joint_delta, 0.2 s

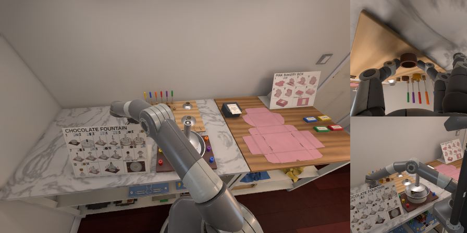R joints -40 62 10 60 -69 73 -2, 687 421 45, 44 -31 -84, 63 78 4, 41, tips 0 -33 175, 30 114 166, 0 31 178, -30 113 166. Torso joints 770. Base. Camera 21 161 781, 70 3 -71, 4 -100 0

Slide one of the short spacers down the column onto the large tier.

R501479499507504512485485t500512497i500492505m500481495r500492505
